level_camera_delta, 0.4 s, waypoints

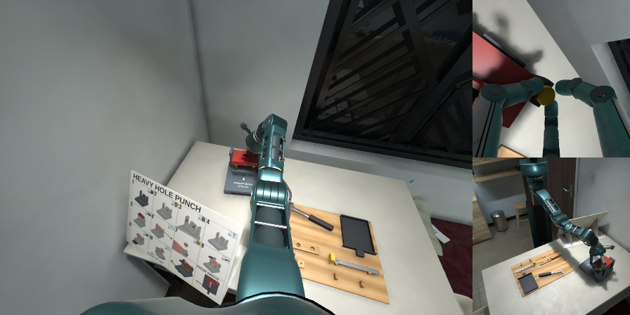R 113 589 632, 22 83 51, 96 -28 4, 21, tips 0 -20 152, 13 7 151, -18 11 152. Base. Head 34 46. Camera 742, 0 71 70, 100 0 0

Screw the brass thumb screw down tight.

R502499499500564500479t500518491i485491491m523487487 B500500500
